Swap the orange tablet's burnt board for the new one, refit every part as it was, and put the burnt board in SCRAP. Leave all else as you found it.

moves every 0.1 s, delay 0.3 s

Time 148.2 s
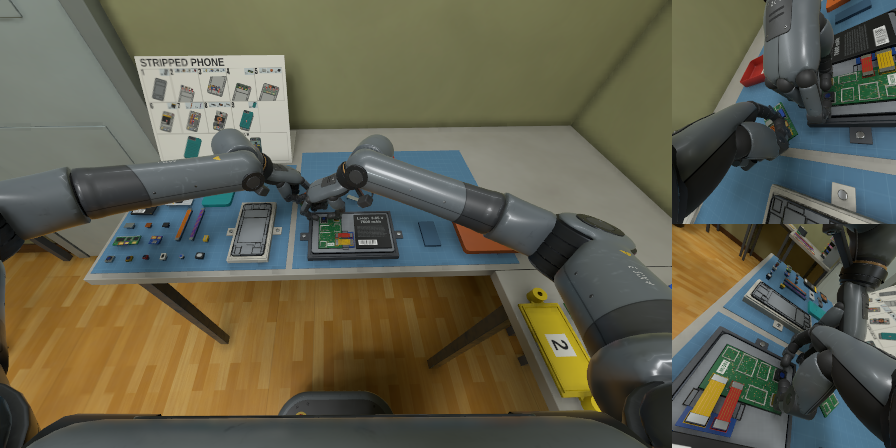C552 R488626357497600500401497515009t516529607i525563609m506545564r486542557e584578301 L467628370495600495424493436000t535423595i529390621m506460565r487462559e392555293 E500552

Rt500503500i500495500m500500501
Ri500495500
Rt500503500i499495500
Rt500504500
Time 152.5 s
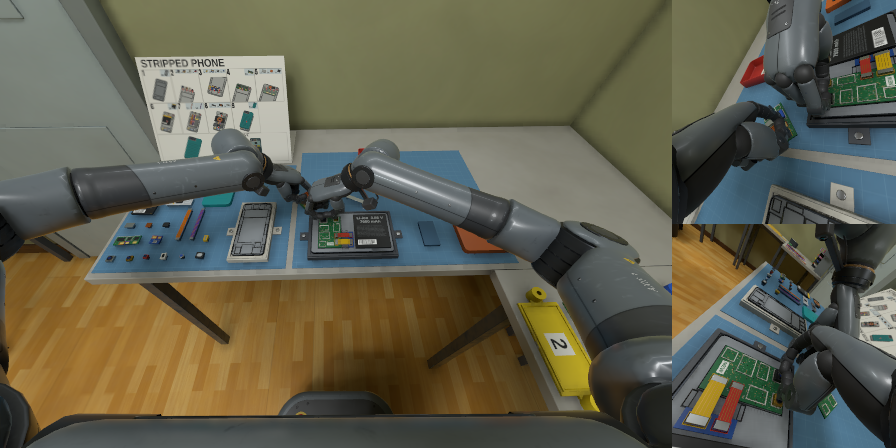C552 R488626358491600500402491516000t517541605i524550607m506545563r486543556e585580300 L467628370495600496424493436000t535423595i529390621m506460565r487462559e392555294 E500552

R507488509500508500500i499486490 L498507499500501500500
R510489514500513500500t503508495i499492493m500499502r500499502 L497509496
R512495519500516499500t502498500i500503499m500499507r500499505 L498510497
R513498522500517499500t502491502i501511501m500499508r500497507
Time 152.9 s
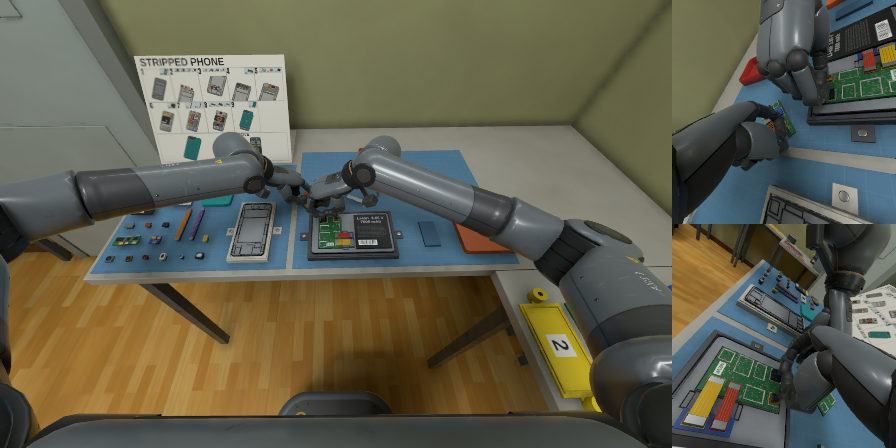C552 R489625358492600499402492518000t516542606i524549608m506545564r486543557e586579299 L467630370495600496424494436000t535423595i530390621m506460565r487462559e392556293 E500552

R513500524500518499500t502490502i501511501m500499507r500498507 L499509498i500504501
R511501525500518499500m500500505
R509503525500518499500 Li499505502
R505505525500518499500m500501501e492500504 Li500504502
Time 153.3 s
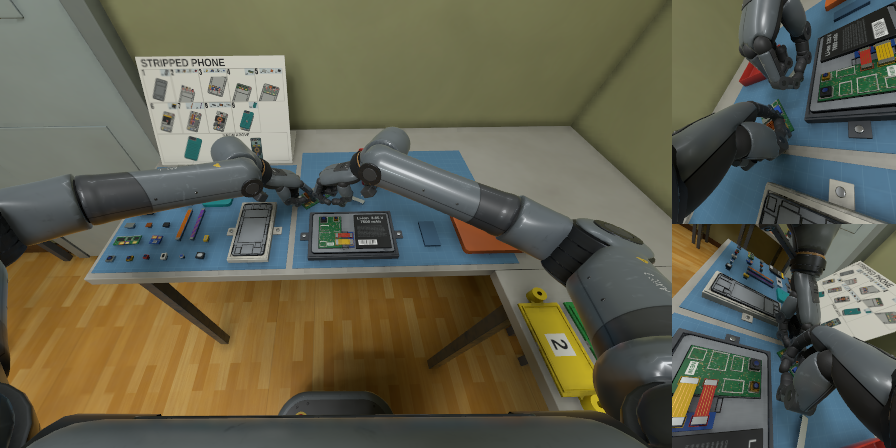C552 R494621367493600501410493542000t517537606i525556608m506543571r487540563e588578299 L466631370497600497423496436000t535423595i530387619m506460565r487462559e392557293 E500552

R499507524500518499500
R491508520500518499500 Li499505502
R484510513500517499500 Li499506503
R479511506500517499500 Li499507503
